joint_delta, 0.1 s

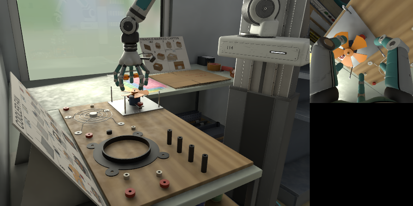R joints 49 40 106 -1 35 -27, 394 -392 954, -2 0 -100, 93 -36 -2, 114, tips 0 -67 147, 59 -20 146, 38 51 147, -37 51 147, -60 -20 147. Torso joints 809. Base. Camera 1072 445 1243, -66 -67 -33, -71 70 1

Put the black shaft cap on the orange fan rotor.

R479506495502495500483t500507500i489504500m493491500r507491500l511504500
